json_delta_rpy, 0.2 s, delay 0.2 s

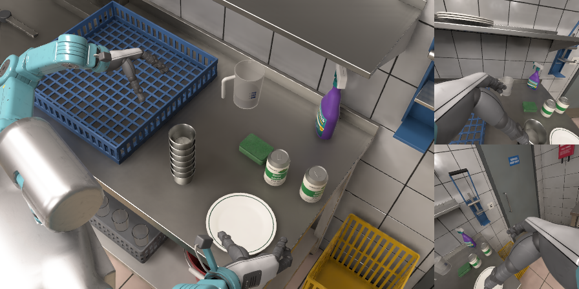R 382 -265 1292, 46 70 -54, 79 -60 -11, 96, tips 15 -12 123, 21 106 124, 4 106 125. L 453 267 1211, 37 -61 -70, -85 -53 2, 96, tips 15 12 123, 21 -106 124, 4 -106 125. Camera 55 -575 2162, 36 49 -79, 84 -54 4

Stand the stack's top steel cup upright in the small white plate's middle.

{"right": {"position": {"x": 0.0, "y": -0.1, "z": 0.0}}, "left": {"position": {"x": 5.0, "y": -19.9, "z": -23.7}, "rotation": {"roll": 4.7, "pitch": 2.3, "yaw": -0.7}}}
